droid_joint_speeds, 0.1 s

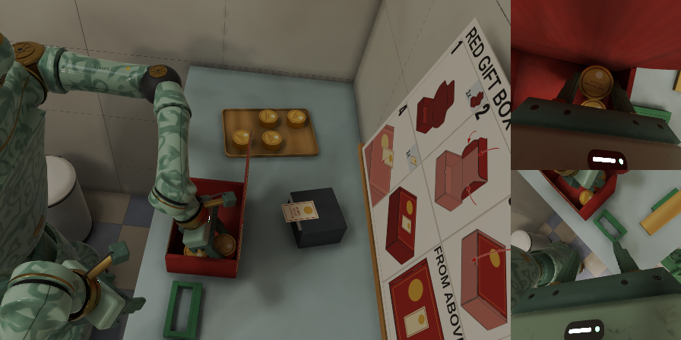R joints 80 58 -25 123 -124 126 -44, 476 -239 199, 25 44 -86, 87 -50 0, 61. L joints 111 3 -96 82 -144 97 55, 624 -47 54, 49 1 -87, 3 -100 0, 55. Torso joints 167. Base. Camera 660 -527 919, 2 63 -77, 99 9 9

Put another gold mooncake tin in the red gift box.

[-0.01, 0.01, 0.01, 0.00, 0.01, 0.00, 0.00, 0.45, -0.10, -0.03, -0.05, -0.04, -0.06, -0.08, 0.06, 0.58, 0.000, 0.000, 0.000, 0.00]
